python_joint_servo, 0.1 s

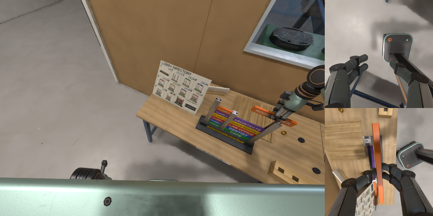R joints 9 64 100 66 -103 -142, 434 -508 392, 0 0 -100, -87 49 0, 6, tips 0 -11 145, 12 11 147, -12 12 146. L joints -52 4 139 1 -87 91, 153 250 201, 0 3 -100, -4 -100 -3, 49, tips 0 34 146, 12 -32 146, -12 -32 146. Torso joints 883. Base. Camera 123 -4 902, 55 1 -83, 2 -100 0
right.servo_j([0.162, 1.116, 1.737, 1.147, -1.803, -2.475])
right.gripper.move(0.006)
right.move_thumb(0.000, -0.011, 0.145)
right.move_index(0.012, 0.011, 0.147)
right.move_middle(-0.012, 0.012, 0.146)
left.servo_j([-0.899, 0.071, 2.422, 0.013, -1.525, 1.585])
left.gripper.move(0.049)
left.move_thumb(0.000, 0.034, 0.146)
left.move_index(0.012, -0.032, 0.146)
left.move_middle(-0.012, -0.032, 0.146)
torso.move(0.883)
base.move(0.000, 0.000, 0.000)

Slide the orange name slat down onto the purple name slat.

right.servo_j([0.162, 1.116, 1.739, 1.147, -1.804, -2.474])
right.gripper.move(0.000)
right.move_thumb(0.000, 0.011, 0.133)
right.move_index(0.012, -0.010, 0.136)
right.move_middle(-0.012, -0.007, 0.137)
left.servo_j([-0.899, 0.073, 2.422, 0.015, -1.524, 1.587])
left.gripper.move(0.050)
left.move_index(0.012, -0.033, 0.147)
left.move_middle(-0.012, -0.033, 0.147)
